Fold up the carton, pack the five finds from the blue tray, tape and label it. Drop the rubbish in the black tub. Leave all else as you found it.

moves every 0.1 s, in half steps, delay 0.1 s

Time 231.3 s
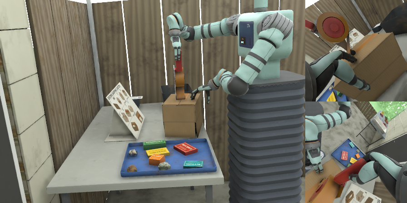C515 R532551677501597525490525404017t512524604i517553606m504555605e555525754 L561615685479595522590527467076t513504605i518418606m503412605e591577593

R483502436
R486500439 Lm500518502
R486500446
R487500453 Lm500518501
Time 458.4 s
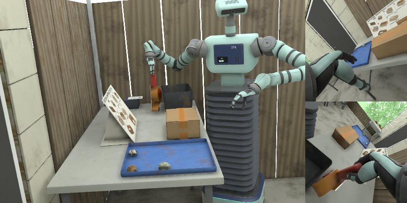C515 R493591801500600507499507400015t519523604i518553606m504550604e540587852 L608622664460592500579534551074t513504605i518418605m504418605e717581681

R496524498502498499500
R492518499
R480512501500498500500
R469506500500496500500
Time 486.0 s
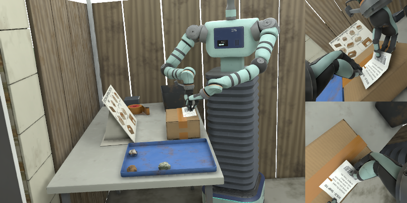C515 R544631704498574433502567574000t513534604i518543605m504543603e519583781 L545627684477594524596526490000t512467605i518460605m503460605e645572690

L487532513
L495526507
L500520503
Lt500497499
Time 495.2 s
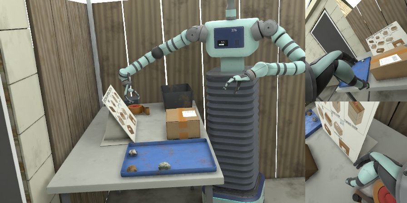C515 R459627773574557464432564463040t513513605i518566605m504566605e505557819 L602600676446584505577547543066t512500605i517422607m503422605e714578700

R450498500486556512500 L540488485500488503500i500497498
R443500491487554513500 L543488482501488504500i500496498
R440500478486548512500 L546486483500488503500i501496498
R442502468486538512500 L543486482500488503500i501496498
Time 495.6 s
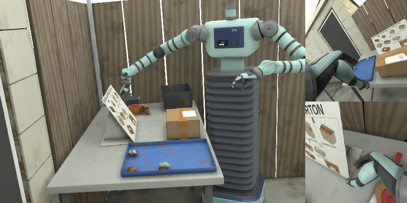C515 R446626772547557433417555489040t513513605i518566605m504566605e508557825 L611597672444583500572549550066t512500605i517422607m503422605e721576704

R464502476494520508500 L525494489i501496498
R490502488498506504500 L507500496500498500500i500497498
Li500497498
R503502500500500500500 Li500497498
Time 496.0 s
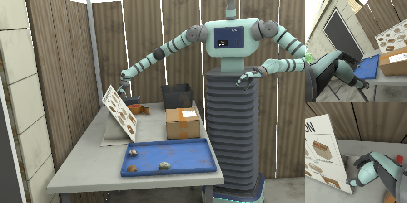C515 R439626767535555424414551498040t513513605i518566605m504566605e507560822 L615596670443582497569549553066t512500605i518422607m503422605e726574707

Li500496498
Li500496498
Li500496498
R502500499 L502502499i500496498
R503500497 L500502497i500496498
R502502499 Li500496498
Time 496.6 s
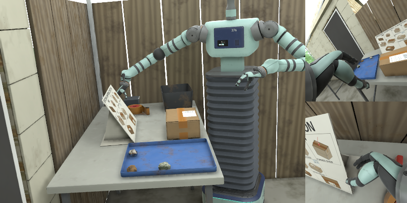C515 R439626767535555424414551498040t513513605i518566605m504566605e507560822 L615596670443582497569550553066t512500605i517422607m503422605e726574707

Li500497498
Li500497498
Li501497498
R508510485 Li501496498
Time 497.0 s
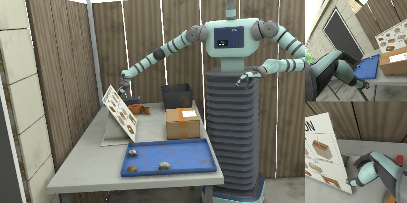C515 R439626767535555425414551498040t513513605i518566605m504566605e507560822 L615596670443582497569550553066t512500605i517422607m503422605e726574707

R521530459 Li501496498
R526540444 Li500496498
R524536448 Li500496498
R517524467 Li500497498
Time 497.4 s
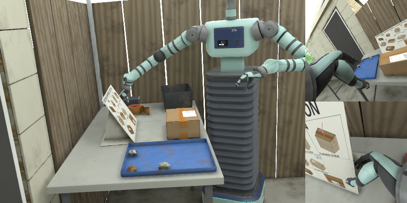C515 R443633758535555424414551498040t513513605i518566605m504566605e508563819 L615596670443582497569550553066t512500605i518422607m503422605e726574707

R508510488 Li500497498
Li500497498
Li500496498
R500500500 Li500496498
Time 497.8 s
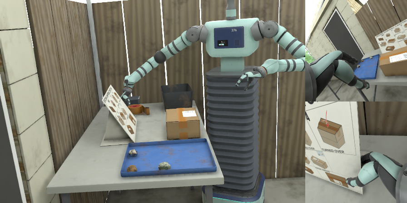C515 R445635755535555425414551498040t513513605i518566605m504566605e508565817 L615596670443582497569550553066t512500605i518422607m503422605e726574707

Rt500506500i500495500m500495500 Li500496498
Li500496498
Ri500495500 Li500496498
Rt500505500i500495500m500495500 Li500497498
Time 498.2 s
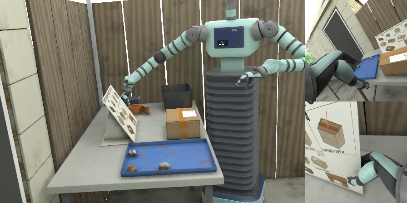C515 R444635755535556425414551498032t513517605i518562605m504562605e508565817 L615596670443582497569550553066t512500605i517422607m503422605e726574707

Rt500504500i500495500m500495500 Li501497498
Rt500504500i500495500 Li501497498
Rt500504500i500494500m500495500 Li500496498
Rt500505500i500494500m500495500 Li500496498
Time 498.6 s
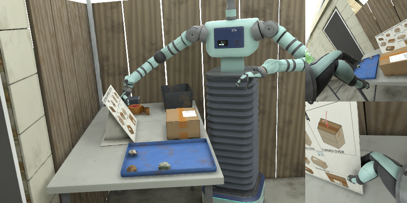C515 R444635755535555425414551498021t513522605i518555606m504556605e508565817 L615596670443582497569550553066t512500605i518422607m503422605e726574707

Ri500494500 Li500496498
Rt500505500i500494500m500495500 Li500496498
Rt500505500i500494500m500495500 Li500496498
Rt500505500i500494500m500495500 Li500497498
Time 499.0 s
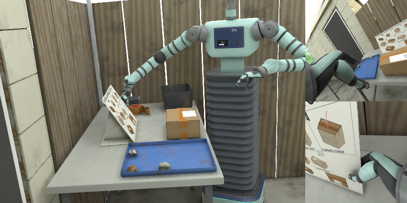C515 R444635755535555425414551498011t513527605i518549606m504551605e508565817 L615596670443582497569550553066t512500605i517422607m503422605e726574707

Rt500505500i500494500m500495500 Li500497498
Rt500505500i500495500m500495500 Li501497498
Rt500505500m500495500 Li501496498
Rt500502499i500496499m500500499 Li500496498
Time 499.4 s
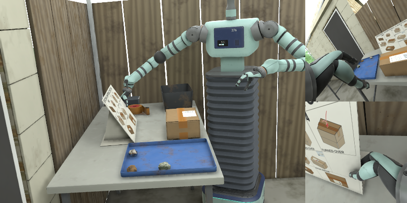C515 R444635755535555425414551498001t513531605i518544606m504545605e508565817 L615596670443582497569550553066t512500605i518422607m503422605e726574707

Rt501516493i498488495m500496497 Li500496498
Rt503529484i497479489m500492494 Li500496498
Rt505537477i497473484m501488493 Li500497498
Rt506535478m501489494 Li500497498
Li500497498
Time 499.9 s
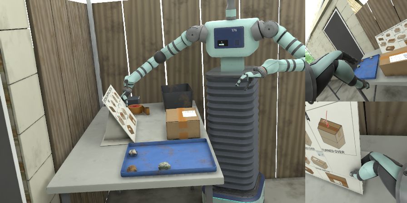C515 R444635755535556425414551498000t513534604i518543606m501544604e508565817 L615596670443582497569550553066t512500605i517422607m503422605e726574707

Li500496498
Li501496498
Li501496498
Li500496498
Li500496498
Li500496498
Li500497498
Li500497498
Li500497498
Li500496498
Li501496498
R503500503 Li501496498
R506500508500502500500 Li500496498
R514500514500504500500 Li500497498
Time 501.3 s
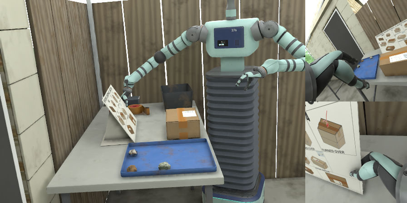C515 R445635756535556424414551498000t513534604i518542606m501543604e508565817 L615596670443582497569549553066t512500605i518422607m503422605e726574707

R523500525500506500500 Li500497498
R531500534500506500500t505535478 Li500497498
R536500540499508498500 Li500496498
R536500540499508498500e513472549 Li500496498
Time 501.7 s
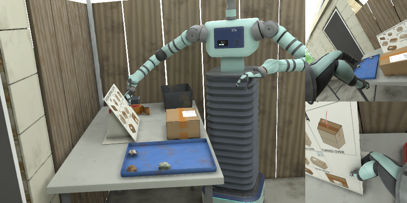C515 R450635762531556423414551503000t513534604i518542606m501543604e511562826 L615596670443582497569550553066t512500605i517422607m503422605e726574707

R533500533500506500500e512476539 Li500496498
R523500525500504500500e512486529 Li501496498
R513500515 Li501496498
R507500505499502498500 Li500497498
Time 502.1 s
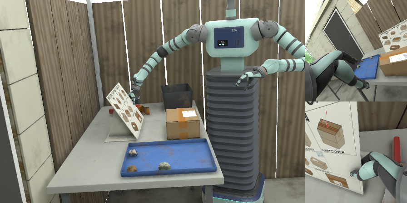C515 R456635768527556421414551507000t512534604i518542606m501544604e513557835 L615596670443582497569550553066t512500605i518422607m503422605e726574707

R503500500 Li500497498
Li500497498
Li500496498
Rt505535478i497473484m503489494 Li500496498
Rt502519491i498486493m502494497 Li500496498
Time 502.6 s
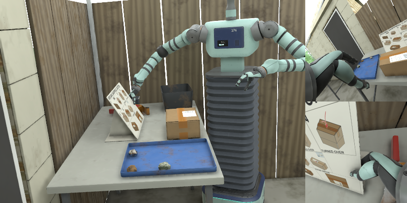C515 R456635768527555421415552507000t512534604i518542606m501544604e514557836 L615596670443582497569550553066t512500605i517422607m503422605e726574707

Rt500499500i500499500m499500500 Li500496498
Ri500501500m498501500 Li501496498
Rt500499500i499502500m499502500 Li501497498
Rt500499500i499502500m500502500 Li500497498
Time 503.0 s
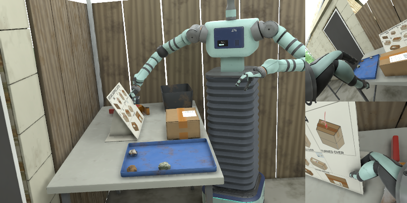C515 R456635768527555421415552507001t512531604i518543606m501545604e514557836 L615596670443582497569550553066t512500605i518422607m503422605e726574707

Rt500499500i500506501m500503500 Li500497498
Rt500493499i500514499m500509500 Li500496498
Rt501486499i500521497m500514500 Li500496498
Rt501484500i500519499m500515501 Li500496498
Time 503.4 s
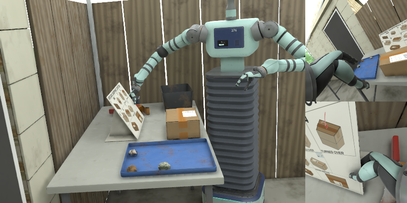C515 R456635768527555421415552507010t512527604i518549607m501550604e514557836 L615596670443582497569550553066t512500605i517422607m503422605e726574707

Rt500490500i500512499m502511501 Li500496498
Ri500504501 Li500497498
Rt500499500 Li501497498
Ri500499500 Li501497498
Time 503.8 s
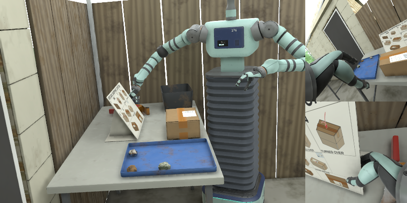C515 R456635768527555421415552507036t512515604i518564605m503564605e514557836 L615596670443582497569550553066t512500605i517422607m503422605e726574707

Li500496498
Li500496498
Li500496498
Li500496498
Li500496498
Li500496498
Li500497498
R498494510 Li500497498
R490480529 Li501497498
R484468547 Li501496498
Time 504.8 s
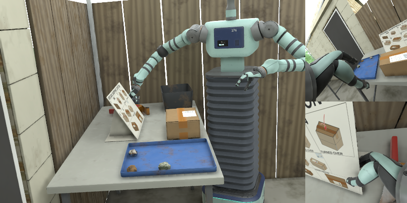C515 R456633770527555421415552507036t513515604i518564605m503564605e514556836 L615596670443582497569550553066t512500605i517422607m503422605e726574707

R480458561 Li501496498
R482464554 Li500496498
R492482525 Li500496498
Li500497498
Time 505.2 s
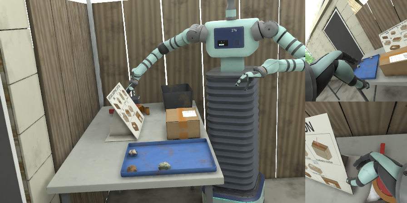C515 R452626781527555421415552507036t513515604i518564605m503564605e516552842 L615596670443582497569550553066t512500605i518422607m503422605e726574707

Li500497498
Li500497498
R511492501504494499500t500494500i500506500m501506500 Li500496498
R528472502510482497500t500489500i500512500m501512500 Li500496498
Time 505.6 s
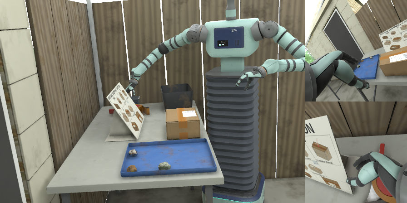C515 R452625781527555421415552507036t513515604i518564605m503564605e517552842 L615596670443582497569550553066t512500605i518422607m503422605e726574707

R547456503515470493500t500484500i500516500m500516500 Li500496498
R557446502518460490500t500483500i500514501m500517500 Li500496498
R562442500519452489500i500510500m500511500 Li500496498
R564442496520450486500i500506500e486442496 Li500497498
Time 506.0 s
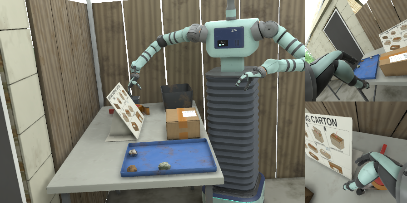C515 R463616783548562438417556493071t512497605i518581606m503582605e515539845 L615596670443582497569550553066t512500605i517422607m503422605e726574707

R562444493518448485500e496466498 Li501497498
R558448491516446484500e497488497 Li501497498
R555452491514444486500e487486487 Li501496498
R554456486514444486500e485494479 Li500496498
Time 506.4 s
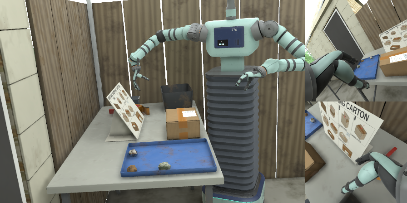C515 R479602782574562475433567468079t512494604i518585606m504585605e513528844 L615596670443582497569550553066t512500605i518422607m503422605e726574707

R550458482511444485500e481490474 Li500496498
R547460479508444488500 Li500496498
R546464474505442488500 Li500496498
R545468470502442490500 Li500497498
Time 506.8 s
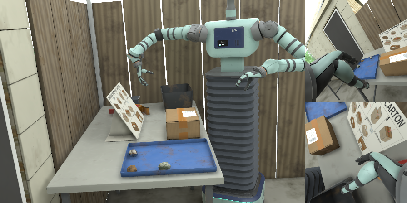C515 R489595779582557508454574452079t512494604i518585606m504585605e509526839 L615596670443582497569550553066t512500605i518422607m503422605e726574707

R543472467499444493500 Li500497498
R542474463497444497500 Li500497498
R539478457493444504500 Li500496498
R536484449489446509500 Li500496498
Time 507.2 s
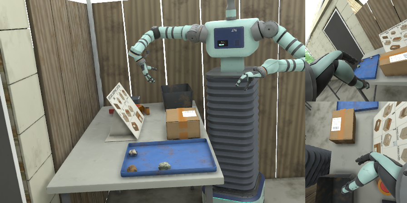C515 R498588772572554543481575437079t512494604i518585606m504585605e503521829 L615596670443582497569549553066t512500605i517422607m503422605e726574707

R535490442484452518500e487518475 Li500496498
R533498436482462531500e490526482 Li500496498
R529506434481474539500e491526486 Li500497498
R527512436479488546500 Li501497498
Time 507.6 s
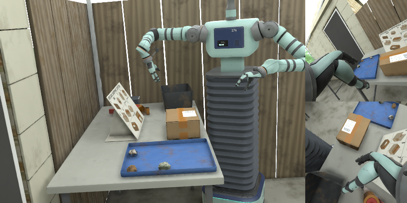C515 R504588760543570557492565425079t512494604i518585606m504585605e500524823 L615596670443582497569549553066t512500605i517422607m503422605e726574707

R524514441478500545500 Li501497498
R520516452478508539500 Li501496498
R516510469485510528500 Li500496498
Li500496498
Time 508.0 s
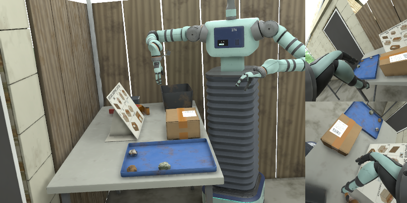C515 R508591747517587545473549417079t512494604i518585606m504585605e499529820 L615596670443582497569550553066t512500605i518422607m503422605e725574707

R502502499497502503500 Li500496498
R500502500 Li500496498
Li500496498
Li500497498 B501501499
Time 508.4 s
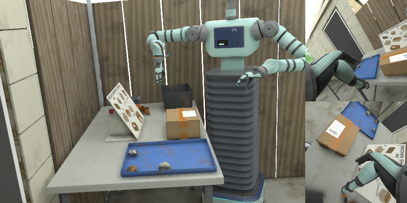C515 R508591746515589543471546416079t512494604i518585606m504585605e499529819 L615596670443582497569550553066t512500605i518422607m503422605e726574707

Li500497498 B505504497
Li500497498 B510508494
Li500496498 B515512491
Li500496498 B520516487
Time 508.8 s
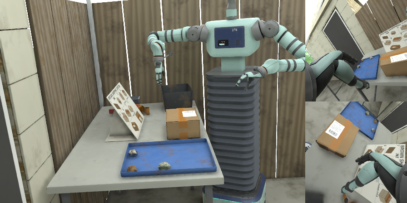C515 R508591745516589543469546416079t512494604i518585606m504585605e500529818 L615596667443582498570550552066t512500605i517422607m503422605e726574703

Li500496498 B525520484
Li501496498 B529524482
Li501497498 B534528479
Li501497498 B538531476
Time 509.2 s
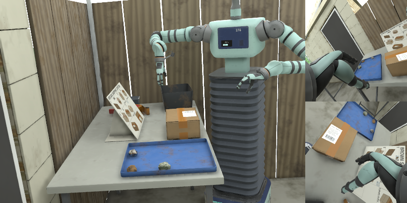C515 R511591736518589542465546418079t512494604i518585606m504585605e505529810 L613596652443582501572550548066t512500605i518422607m503422605e726574685

Li500497498 B542533474
Li500496498 B545535472
Li500496498 B548538470
Li500496498 B550540469
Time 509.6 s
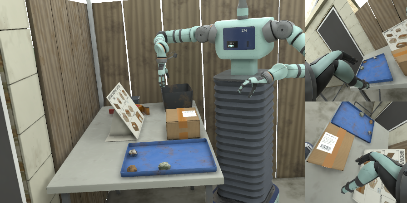C515 R514591722522589540458546421079t512494604i518585606m504585605e514529797 L609596630443582506576550542066t512500605i518422607m503422605e724574654

Li500496498 B552542467
Li500496498 B554543466
Li500497498 B555543466
Li500497498 B556543466
